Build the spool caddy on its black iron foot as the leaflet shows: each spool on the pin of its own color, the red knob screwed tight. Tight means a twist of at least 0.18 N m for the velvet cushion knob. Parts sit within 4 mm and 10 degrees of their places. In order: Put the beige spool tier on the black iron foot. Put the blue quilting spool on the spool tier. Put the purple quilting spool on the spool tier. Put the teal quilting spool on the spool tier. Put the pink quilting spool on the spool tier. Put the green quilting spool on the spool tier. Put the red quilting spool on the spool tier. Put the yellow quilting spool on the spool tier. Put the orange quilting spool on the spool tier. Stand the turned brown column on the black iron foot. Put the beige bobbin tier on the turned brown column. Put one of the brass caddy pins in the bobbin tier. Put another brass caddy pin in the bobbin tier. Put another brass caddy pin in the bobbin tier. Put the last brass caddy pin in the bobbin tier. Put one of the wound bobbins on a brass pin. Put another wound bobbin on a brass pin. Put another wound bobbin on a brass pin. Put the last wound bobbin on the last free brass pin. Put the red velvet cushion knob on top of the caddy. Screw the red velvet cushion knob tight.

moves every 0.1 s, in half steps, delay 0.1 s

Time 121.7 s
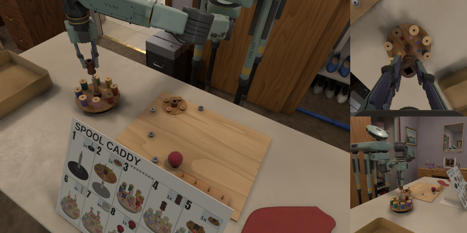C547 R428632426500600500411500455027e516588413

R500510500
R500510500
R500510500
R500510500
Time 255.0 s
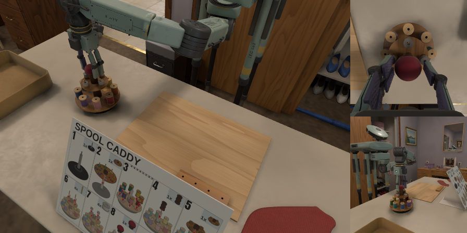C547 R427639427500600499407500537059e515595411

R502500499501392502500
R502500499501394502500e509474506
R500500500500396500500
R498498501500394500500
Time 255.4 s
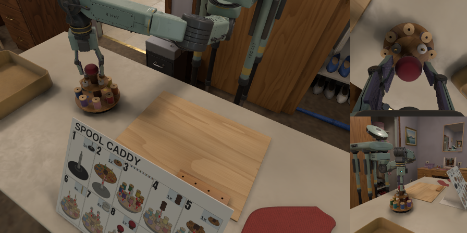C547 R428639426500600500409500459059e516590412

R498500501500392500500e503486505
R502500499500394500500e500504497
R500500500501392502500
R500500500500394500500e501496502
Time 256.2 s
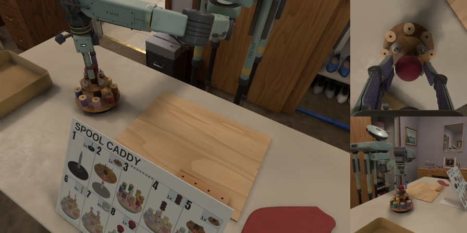C547 R427639426500600500542500409059e516588412

R500500500500392500500
R500502500500396500500e500500500
R500500500500394500500e499504498
R500500500500392500500
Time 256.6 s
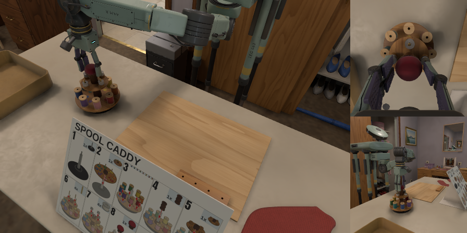C547 R427639427500600500594500467059e516589412

R500500500500392500500e500500500
R501498502500394500500e500506497
R500502500500396500500
R499500498500394500500
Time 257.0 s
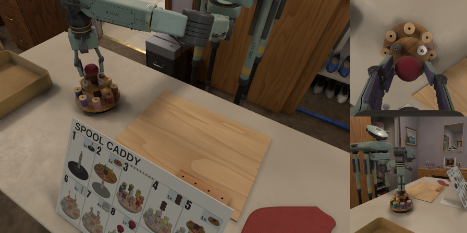C547 R428639426500600500590500543059e516587413

R498498501500416500500
R500500500500460500500
hold
hold
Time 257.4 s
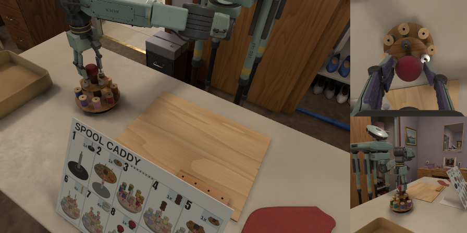C547 R427639427500600500567500574059e517585414

R500500500500502500485
hold
hold
hold
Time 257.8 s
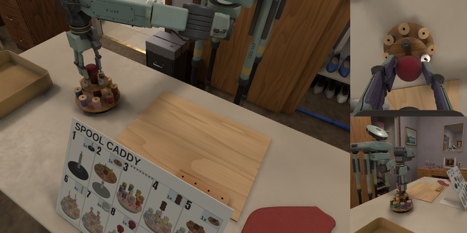C547 R427639427500600500567500574048e517585414

hold
hold
R500500500500522500495
R500500500500566500500
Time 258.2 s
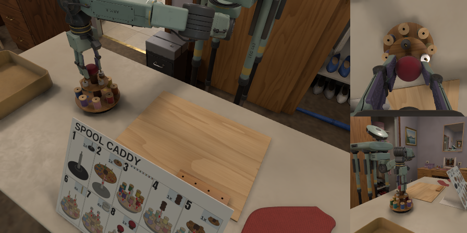C547 R427639427500600500572500569048e517585414

R500500500500596500500
R500500500500604500500
R500500500500604500500
R499500498500608500500
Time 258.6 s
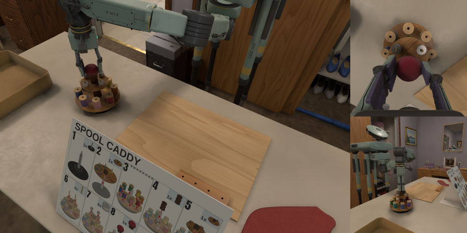C547 R428639427500600499600500502048e516590412

R499500498500606500500
R499500498500608500500
R497500500500608500500e493528493
R497500500500606500500
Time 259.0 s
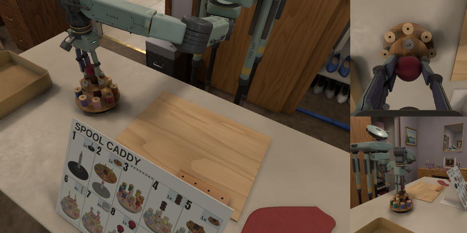C547 R428639427500600500571500430048e515595410

R497500500500606500500
R497500500500604500500
R497500500500606500500
R498500501500606500500e497506500
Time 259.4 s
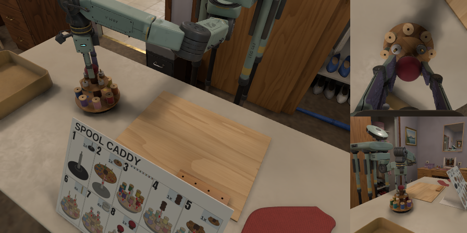C547 R428639426500600500502500400048e514599410

R498500501500608500500e501492502
R498500501500606500500
R498500501500608500500
R498500501500606500500
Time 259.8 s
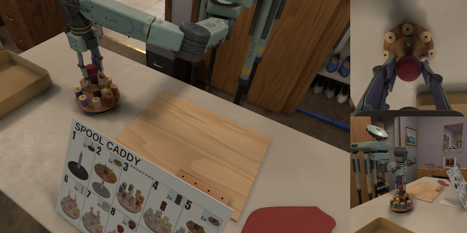C547 R428639426500600500429500429048e514599410

R498500501500606500500e504490502
R500500503500606500500
R500500503500606500500
R500500503500608500500
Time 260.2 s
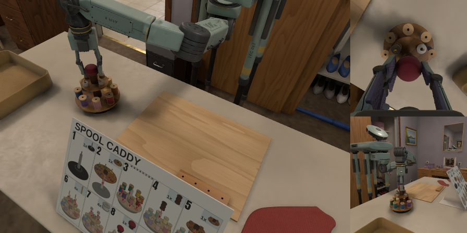C547 R427639426500600500400500500048e514599410

R500500503500608500500e501492502
R500500503500608500500e504486502
R501500502500606500500
R501500502500606500500
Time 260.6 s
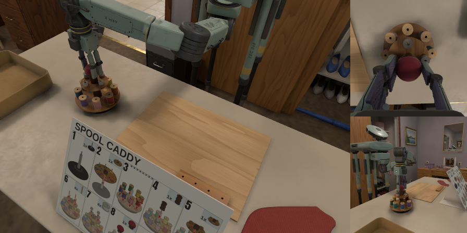C547 R427639426500600500430500571048e514599410

R501500502500608500500
R501500502500606500500
R501500502500580500500
R501500502500540500500
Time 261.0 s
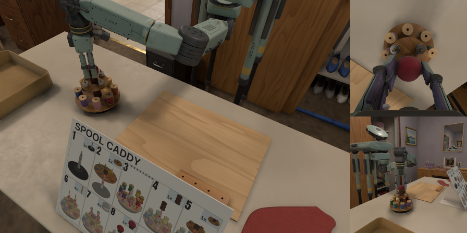C547 R427639426500600500495500600048e513601409

R501500502500512500500
hold
hold
R500500500500500500511
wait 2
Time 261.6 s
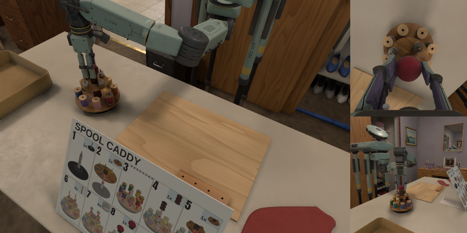C547 R427639426500600500501500600048e513602409

hold
hold
hold
hold
hold
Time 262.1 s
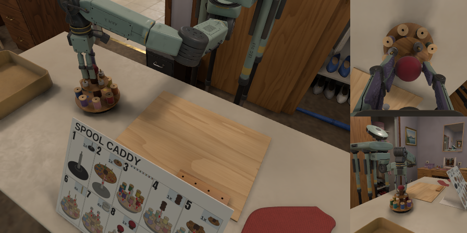C547 R427639427500600500501500600059e513602409

R500500500500476500500
R500500500500434500500
R500500500500404500500
R500500500500394500500
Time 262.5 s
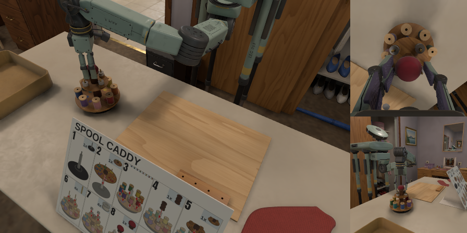C547 R427639427500600500461500592059e514600409

R500500500500392500500
R502500499500394500500
R500500500503394500500
R500500500501394502500
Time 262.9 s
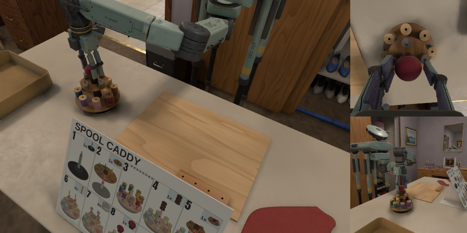C547 R427639427500600500410500544059e514597410

R500500500500396500500
R500500500500392500500
R500498500500392500500
R500500500500394500500
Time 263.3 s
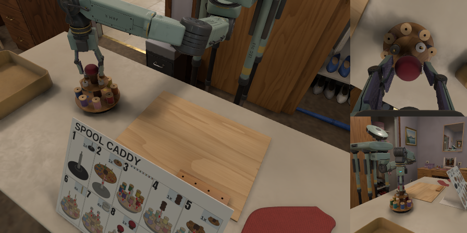C547 R427639427500600500405500468059e515593411

R500500500500394500500
R500500500500392500500
R500500500500392500500
R500500500501394502500e503498500
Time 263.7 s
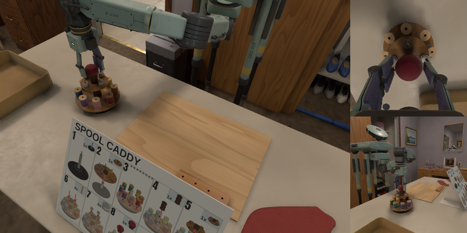C547 R427639427500600500457500410059e516588413

R500498500501396502500
R500500500500394500500e500500500
R500498500500392500500e499504498
R500500500500394500500
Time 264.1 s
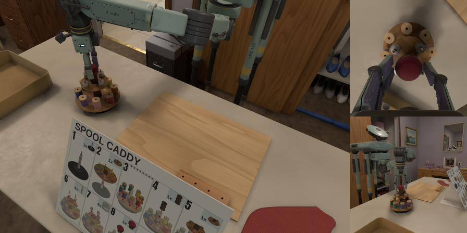C547 R427639427500600500533500406059e516588412

R502500499500392500500e499504498
R500500500500392500500e496506498
R500502500500394500500
R500500500500392500500e498500501
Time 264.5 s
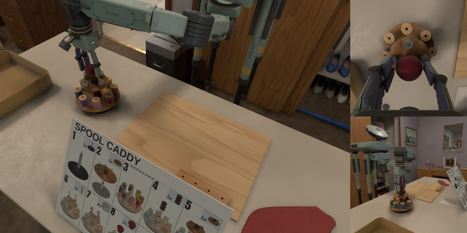C547 R427639426500600500591500458059e516588413

R501498502500396500500e499506498
R500500500500394500500
R500500500500394500500e499504498
R498500501500392500500
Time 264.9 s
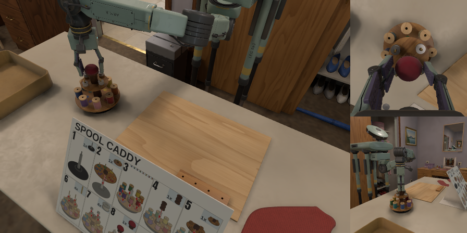C547 R428639426500600499594500535059e516588413

R500502500500416500500
R500500500500460500500
hold
hold
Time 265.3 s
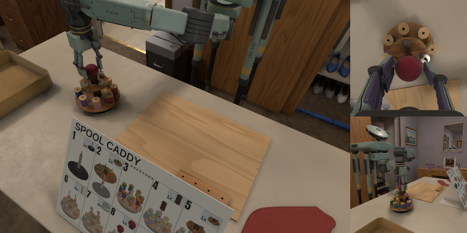C547 R427639427500600500567500574059e516587413

R500500500500502500485
hold
hold
hold
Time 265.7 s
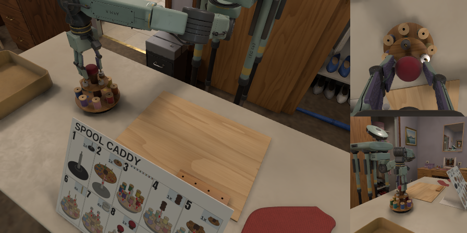C547 R427639427500600500567500574049e516587413

hold
hold
R502502499500524500494
R502502499500566500500
